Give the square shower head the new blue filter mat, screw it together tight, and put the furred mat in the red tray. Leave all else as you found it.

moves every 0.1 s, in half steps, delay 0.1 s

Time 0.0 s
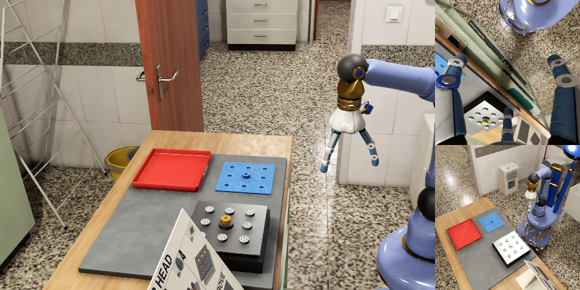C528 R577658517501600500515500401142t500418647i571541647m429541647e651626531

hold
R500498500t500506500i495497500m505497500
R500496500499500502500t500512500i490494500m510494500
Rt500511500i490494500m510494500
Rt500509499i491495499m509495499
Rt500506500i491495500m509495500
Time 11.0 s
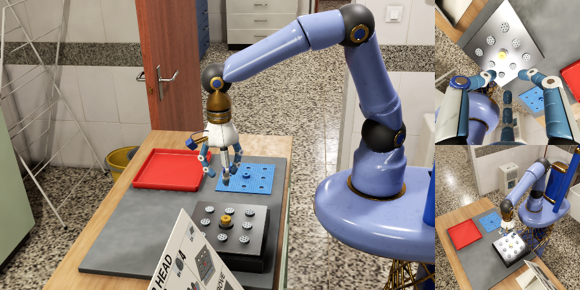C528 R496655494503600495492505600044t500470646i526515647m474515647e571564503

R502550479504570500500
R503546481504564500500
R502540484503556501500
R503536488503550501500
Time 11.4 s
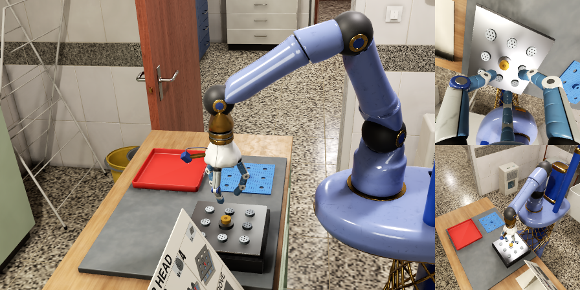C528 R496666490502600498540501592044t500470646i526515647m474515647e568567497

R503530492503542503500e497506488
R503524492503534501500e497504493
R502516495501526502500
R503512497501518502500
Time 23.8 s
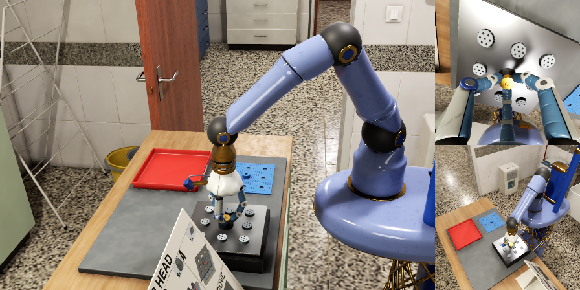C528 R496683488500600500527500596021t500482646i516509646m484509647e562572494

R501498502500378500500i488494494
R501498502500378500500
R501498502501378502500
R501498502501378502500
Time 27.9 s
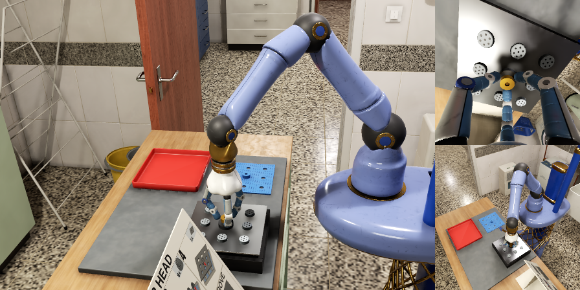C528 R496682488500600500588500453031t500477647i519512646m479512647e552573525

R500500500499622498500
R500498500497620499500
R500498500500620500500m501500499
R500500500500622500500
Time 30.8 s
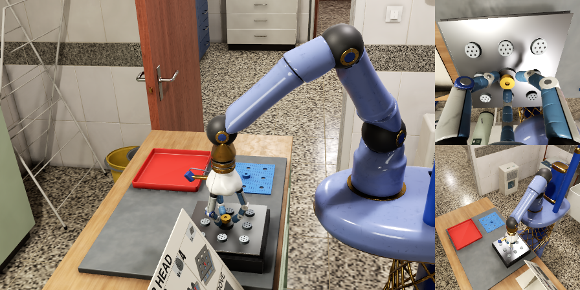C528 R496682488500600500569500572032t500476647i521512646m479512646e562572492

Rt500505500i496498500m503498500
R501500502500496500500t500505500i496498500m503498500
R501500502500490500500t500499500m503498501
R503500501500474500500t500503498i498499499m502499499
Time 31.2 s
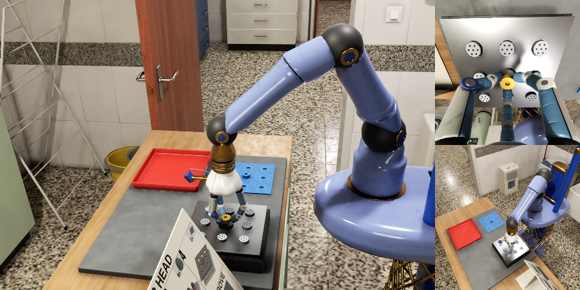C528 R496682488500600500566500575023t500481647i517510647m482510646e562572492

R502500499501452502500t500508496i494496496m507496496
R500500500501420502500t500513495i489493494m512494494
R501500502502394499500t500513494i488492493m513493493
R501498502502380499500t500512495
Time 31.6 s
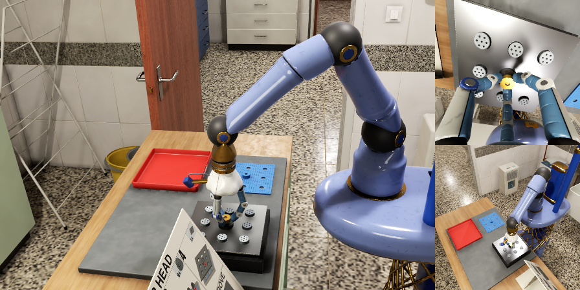C528 R496682488499600500537500593021t500482646i516510646m483510646e562571494

R501498502500378500500i489493494m512493494
R501498502500378500500t500511495
R501498502500378500500
R501498502500378500500
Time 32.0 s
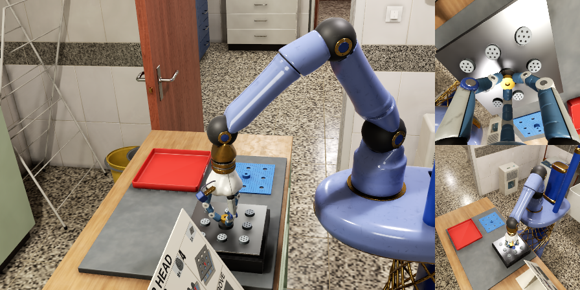C528 R496682488500600500452500588021t500482646i516509646m484510646e560571500

R502498504501378502500
R499498503503378501500
R499498503502376499500
R499500503500378500500m511492494
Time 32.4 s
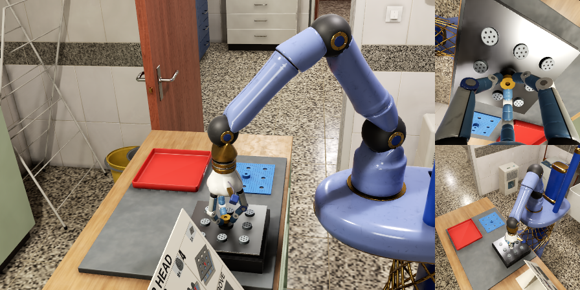C528 R496682488500600500402500518020t500482646i516509646m484510646e559570506

R499500503500378500500
R499498503501380502500
R499498503501378502500
R499498503502376499500
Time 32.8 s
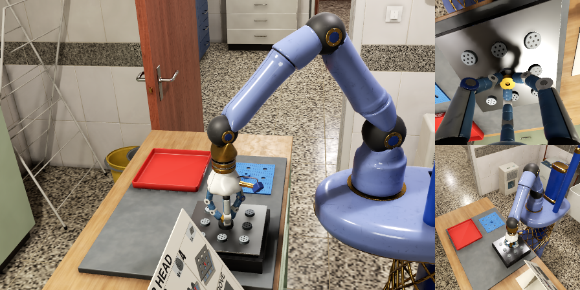C528 R496682488500600500424500435020t500482646i516509646m484510646e557570512

R498500501502378499500
R498500501500378500500
R498498501501378502500m511491493
R498500501501378502500
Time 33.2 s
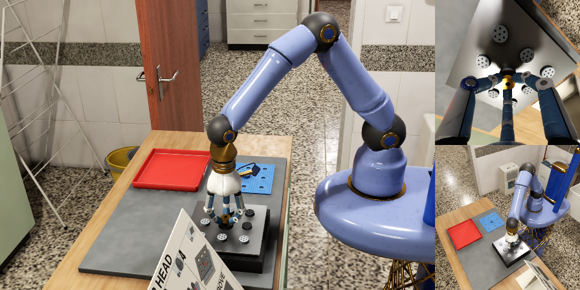C528 R496682488500600500503500400020t500483646i516509646m484510646e555571517

R500500500500378500500e493506523
R500498500500378500500
R500498500500378500500
R500500500501378502500
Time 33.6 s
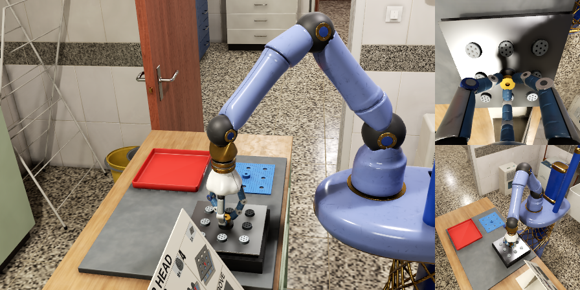C528 R496682488500600500580500440020t500483646i515509645m483509646e553572523

R500500500501386502500
R502498499500426500500
Ri490493495m513492493
R502500499500496500500
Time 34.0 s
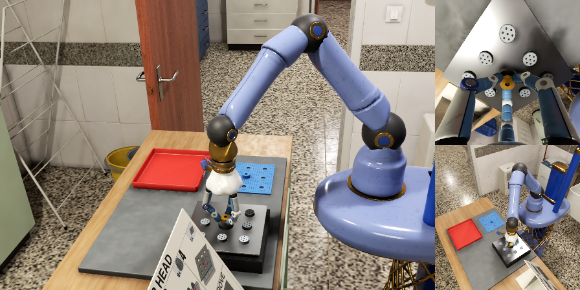C528 R496682488500600500599500510020t500482646i515509645m483509646e551575529

hold
Rt500508496i493495496m510494495
R503498501500498500500t500503499i497498499m503498499
R503498501500494500500t500499500i500501500m499500500
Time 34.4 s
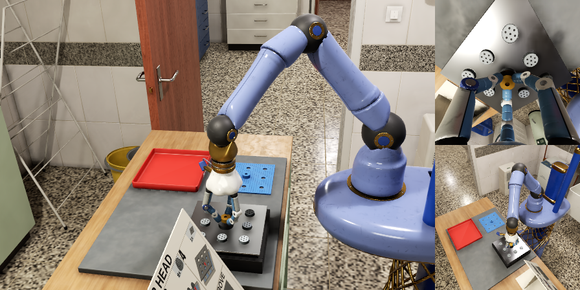C528 R496682488500600500599500512020t500482646i515509645m483509646e551575529

R500500500t500499500i501501500m499501500
R500500500500504500500t500499500i502501500m499501500
R500500500500532500500t500498500i502501500m498502500
R500500500500564500500t500497500i503502500m497502500
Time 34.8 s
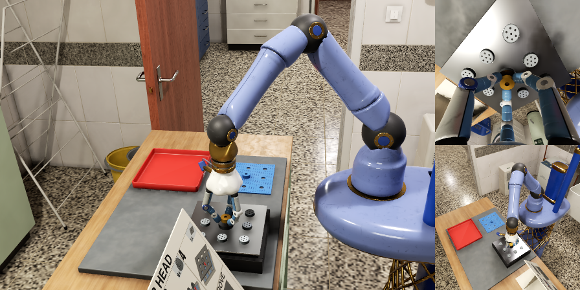C528 R496682488500600500599500514024t500480647i517510646m481510646e551575529

R500500500499594498500i502501500
R500498500499612498500t500497499i502501500m499501500
R500498500500620500500i502501500
R500498500500622500500t500498500i502501501m500501500
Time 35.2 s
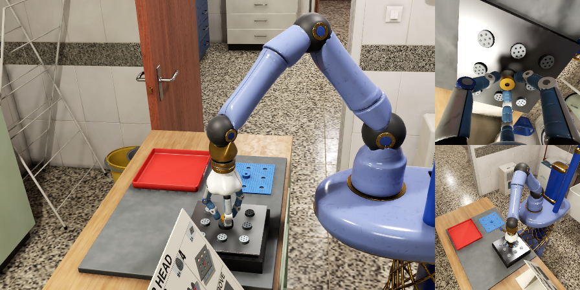C528 R496682488500600500589500454030t500477647i519511646m479511646e553573524

R500500500498622501500i502501501
R500500500498622501500
R500500500500622500500
R500498500499622498500
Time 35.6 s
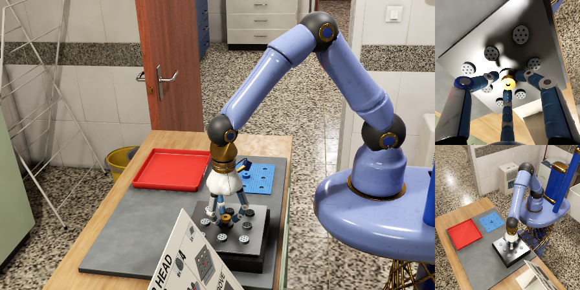C528 R496682488499600500520500402034t500475647i521512647m479512646e555571518

R500498500499622498500
R500500500500622500500
R501500497500622500500
R500500500498622501500
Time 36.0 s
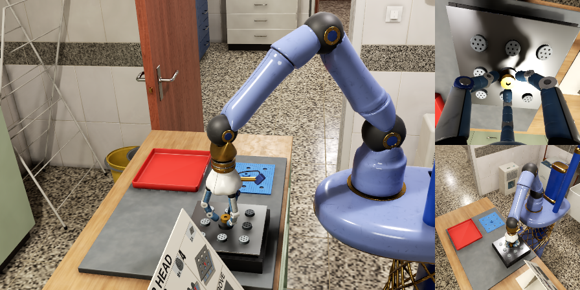C528 R496682488500600500436500423034t500475647i521512647m479512646e557570512

R500498500498620501500
R500498500497620499500
R500500500499622498500
R500500500500622500500
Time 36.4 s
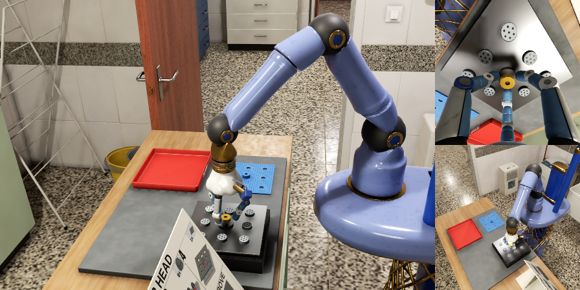C528 R496682488500600500400500501034t500475647i521512647m479512646e558570507

R500500500500622500500
R502498499498622501500
R500500500498622501500
R500500500500620500500
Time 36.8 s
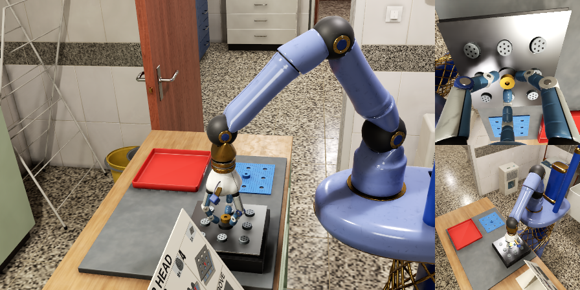C528 R496682488500600500438500579034t500475647i521512647m479512646e560570501

R500500500499620498500
R500500500500622500500
R500500500500622500500
R500500500498614501500
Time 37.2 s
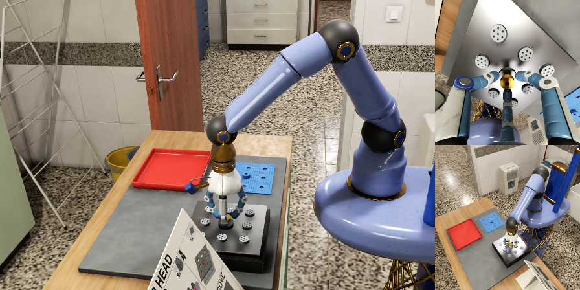C528 R496682488500600500522500598034t500475647i521512647m479512646e561571496

R500500500500572500500
R501500502500528500500
hold
R500498500
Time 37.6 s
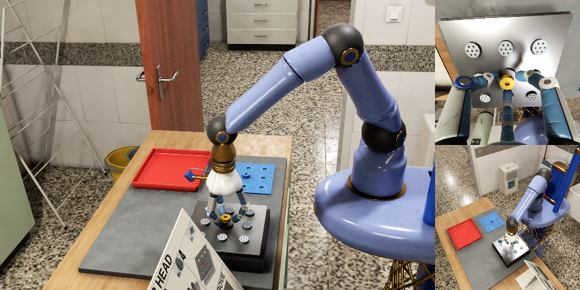C528 R496682488500600500570500572034t500475647i521512647m479512646e562572492

Rt500503500i498499500m502499500
R502500499500496500500t500505500i496498500m504498500
R502500499500494500500t500505500i496498500
Rt500505500i496498500m504498500
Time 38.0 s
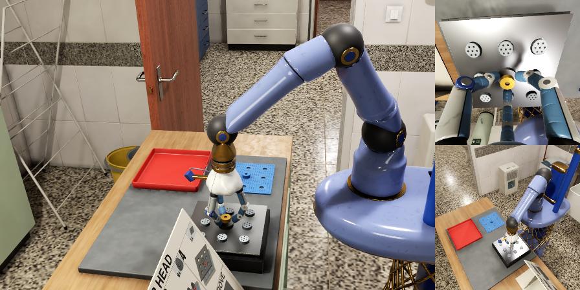C528 R496682488500600500569500572030t500477647i520511647m480512646e562572492

R500500500500498500500t500505500i496498500m504498500
R500500500500496500500t500501500i499500500m504498500
R500500500500490500500t500502499i498499499m500499500
R500500500500472500500t500506497i493496496m505497497
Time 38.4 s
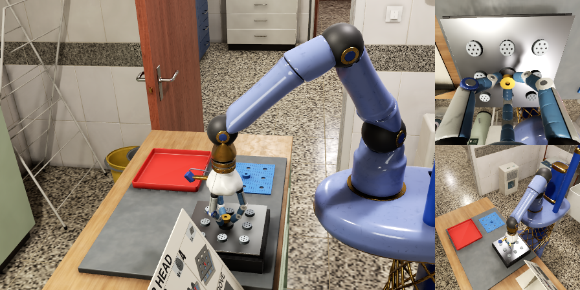C528 R496682488500600500567500574023t500481647i518510647m483510647e562572492

R500500500502450499500t500510496i488493494m510494495
R501500502502420499500t500509496i490494495m510495495
R501498502500394500500m510495495
R501498502500382500500t500510496i489493495m512494494
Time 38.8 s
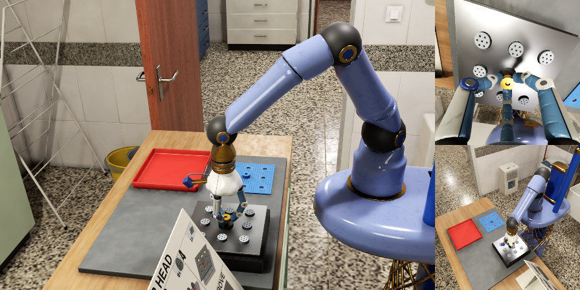C528 R496682488500600500536500593021t500482647i516509646m484509646e561572494

R501498502501378502500t500511495i488493494m513494493
R501498502501378502500i487493494m514493493
R501498502500378500500
R501498502502378499500
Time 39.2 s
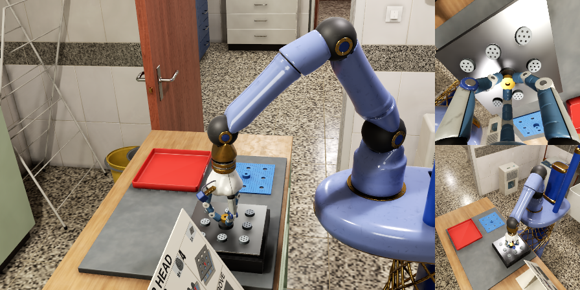C528 R496682488499600500452500588021t500482646i516509646m484509646e560570500

R501498502502378499500
R501498502500378500500
R498498501500378500500
R498498501500378500500
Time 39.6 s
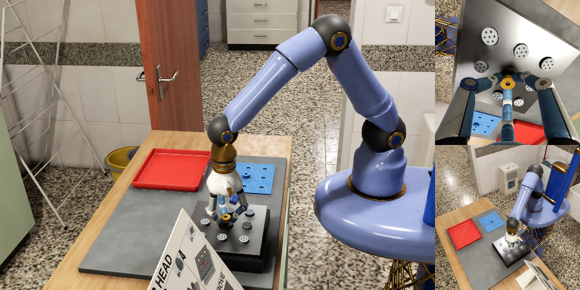C528 R496682488500600500402500518020t500482646i516509646m484509646e559570506

R498498501500378500500
R500498500500378500500
R500498500503378501500
R500498500503376501500
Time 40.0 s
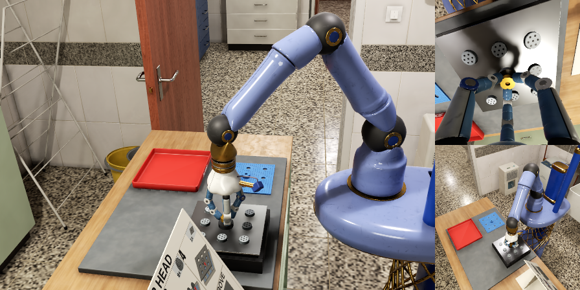C528 R496682488500600500424500435020t500482646i516509646m484509646e557570512

R500498500500376500500
R500498500500380500500e494504520
R500498500500378500500
R500498500500378500500
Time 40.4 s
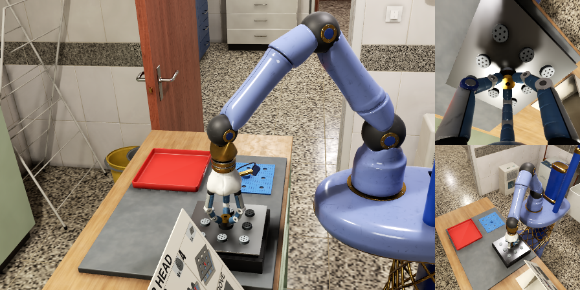C528 R496682488500600500503500400020t500482646i516509646m484509646e555571517

R500498500500378500500
R500498500501378502500
R500500500501378502500
R502500499500378500500
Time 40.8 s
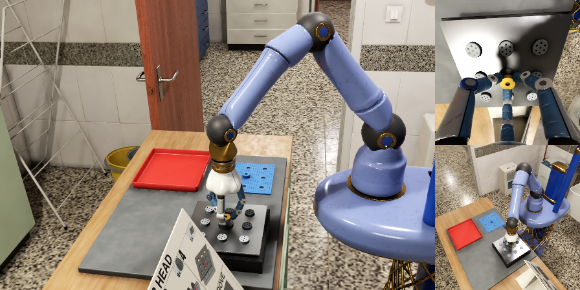C528 R496682488500600500580500440020t500482646i516509646m484509646e553573523

R502498499500386500500
R503498501500428500500
hold
R502500499500496500500
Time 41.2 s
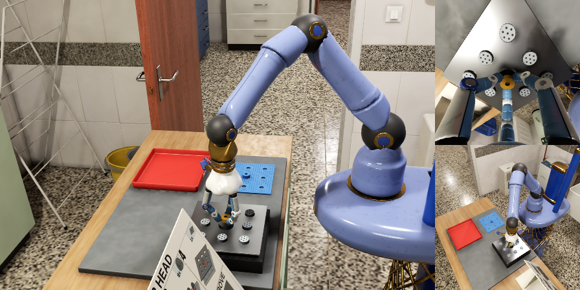C528 R496682488500600500599500510020t500482646i516509646m484509646e551575529

hold
Rt500508497i490495496m511495495
R501498502500498500500t500503499i497498499m504498499
R501498502500494500500t500499500i501500500m499500500
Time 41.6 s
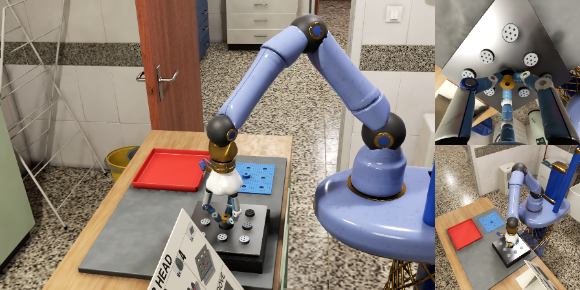C528 R496682488500600500599500512021t500482646i516509646m484509646e551575529

Rt500499500i501501500m499501500
R500500500500504500500t500498499i502501499m499501499
R500500500500532500500t500498499m499501499
R500500500500564500500t500496500i504502500m496503500
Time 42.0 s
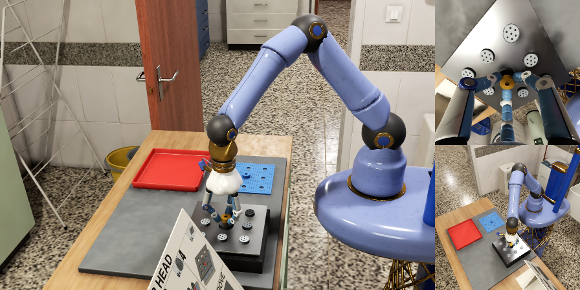C528 R496682488500600500599500514025t500480647i517510646m482510647e551575529

R502500499500594500500t500496500
R500498500500612500500i503502500m498502500
R500498500500620500500i502501500
R500500500498622501500i501501500
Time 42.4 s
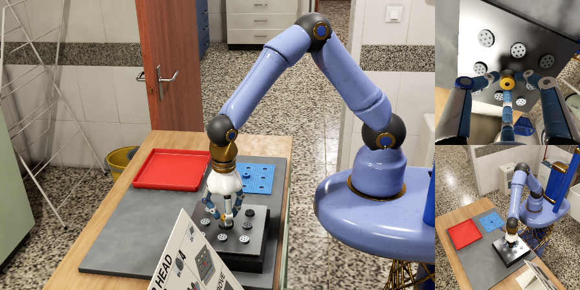C528 R496682488500600500589500454033t500476646i521511646m478512646e553573524

R500500500498622501500
R500498500499622498500
R500498500499620498500
R499500498500622500500
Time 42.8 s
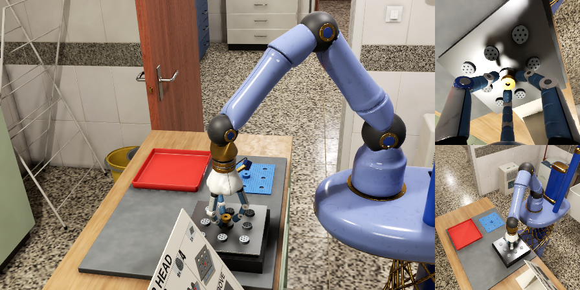C528 R496682488500600500520500402034t500475646i521512646m479513646e555571518

R500500500500622500500
R500500500500622500500
R500498500498622501500
R500498500498620501500
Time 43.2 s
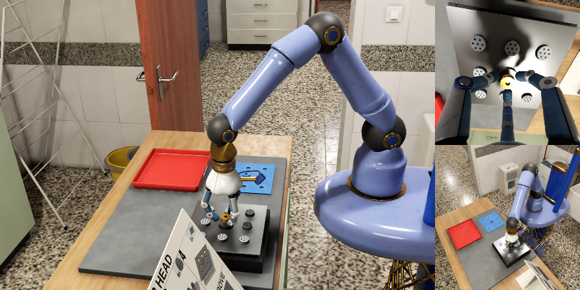C528 R496682488500600500436500423034t500475646i521512646m479513646e557570512

R500500500499622498500
R500500500499622498500
R500500500500622500500
R500498500498622501500
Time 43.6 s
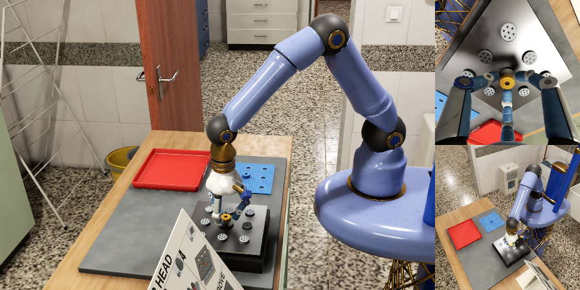C528 R496682488500600500400500501034t500475646i521512646m479513646e558570507

R500500500498620501500
R500500500500620500500
R502500499500622500500
R502498499500622500500
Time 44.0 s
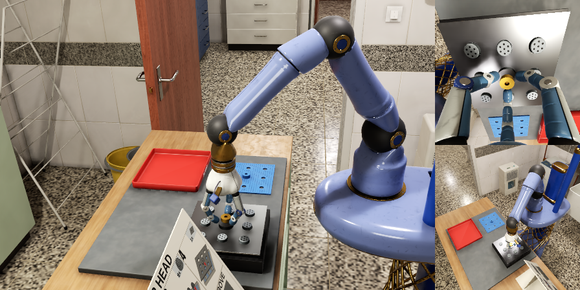C528 R496682488500600500438500579034t500475646i521512646m479513646e560570501

R501500502500620500500
R500500500498620501500
R500500500498622501500
R500500500500614500500
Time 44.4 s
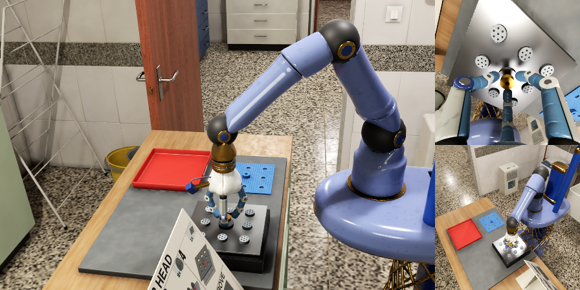C528 R496682488500600500521500598034t500475646i521512646m479513646e561571496

R500500500500572500500
R500500500500528500500
hold
hold
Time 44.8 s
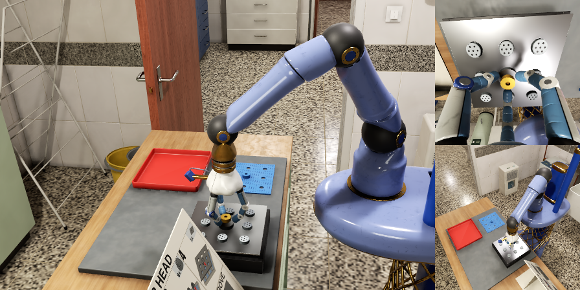C528 R496682488500600500570500572034t500475646i521512646m479513646e562572492

hold
hold
R500500500500496500500t500504500i496498500m503498500
R500500500500492500500
Rt500504500
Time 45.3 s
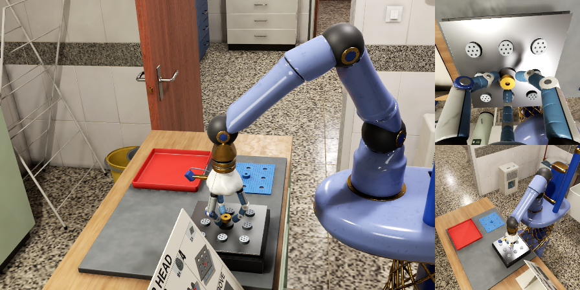C528 R496682488500600500569500572033t500476646i521512646m479512646e562572492

Rt500504500i496498500m503498500
R501500502500496500500t500504500i496498500m503498500
R501500502500490500500t500504500i499499500m503498500
R500500500500474500500t500501500i499499500m501500500
